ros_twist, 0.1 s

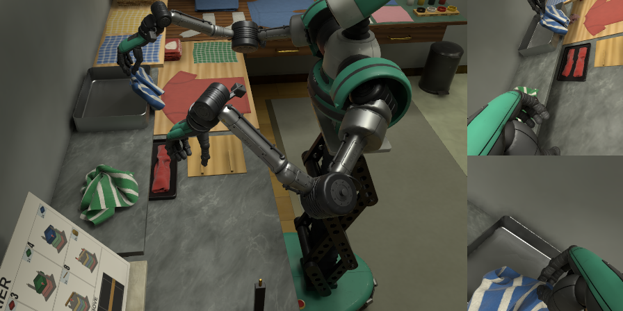R 682 -185 480, 6 0 -100, 100 -5 6, 0, tips 16 43 122, 21 58 125, 4 56 125, -13 52 122, -27 54 109. L 476 295 514, -8 9 -99, -69 71 12, 45, tips 15 -17 124, 21 -77 125, 4 -77 125, -13 -77 122, -28 -79 110. Base. Camera 440 1083 1210, -6 -75 -66, -100 8 0

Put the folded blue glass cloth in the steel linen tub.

right_twist: {linear: {x: 0.076, y: 0.005, z: -0.030}, angular: {x: 0.00, y: 0.00, z: 0.00}}
right_gripper: {position: 0.000}
right_thumb: {thumb_x: 0.000, thumb_y: 0.000, thumb_z: 0.000}
right_index: {index_x: 0.000, index_y: 0.000, index_z: 0.000}
right_middle: {middle_x: 0.000, middle_y: 0.000, middle_z: 0.000}
right_ring: {ring_x: 0.000, ring_y: 0.000, ring_z: 0.000}
right_little: {little_x: 0.000, little_y: 0.000, little_z: 0.000}
left_twist: {linear: {x: 0.000, y: 0.000, z: 0.000}, angular: {x: 0.00, y: 0.00, z: 0.00}}
left_gripper: {position: 0.045}
left_thumb: {thumb_x: 0.000, thumb_y: 0.000, thumb_z: 0.000}
left_index: {index_x: 0.000, index_y: 0.000, index_z: 0.000}
left_middle: {middle_x: 0.000, middle_y: 0.000, middle_z: 0.000}
left_ring: {ring_x: 0.000, ring_y: 0.000, ring_z: 0.000}
left_little: {little_x: 0.000, little_y: 0.000, little_z: 0.000}
cmd_vel: {linear: {x: 0.000, y: 0.000}, angular: {z: 0.00}}
